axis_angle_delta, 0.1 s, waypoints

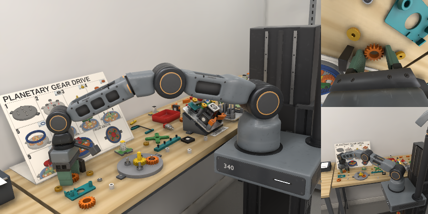R 535 -412 14, 0 0 -100, 82 57 0, 53. Base. Camera 1006 365 482, -74 -61 -29, -62 78 -7

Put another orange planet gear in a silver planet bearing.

position: 0.0 -0.1 0.1; gripper: 3.4
base: 0.0 0.0 0.0
